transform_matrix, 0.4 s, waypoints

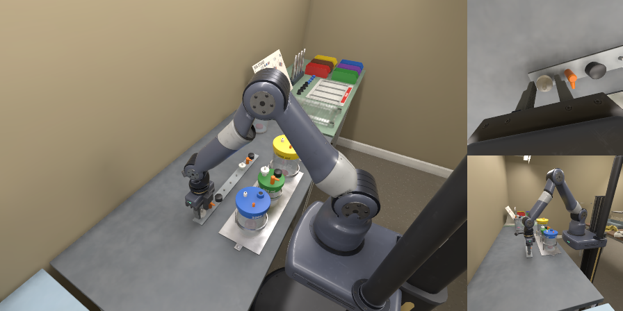R 508 112 889, 1 0 -100, 0 -100 0, 40. Base. Camera 114 561 1636, 39 -67 -63, -86 -52 2
matrix: 1.000 0.004 0.007 0.508 0.004 -1.000 -0.004 0.112 0.007 0.004 -1.000 0.889; gripper: 0.040
base: 0.000 0.000 0.000

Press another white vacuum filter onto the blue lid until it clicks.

matrix: 1.000 0.003 0.006 0.508 0.003 -1.000 0.004 0.112 0.006 -0.004 -1.000 0.883
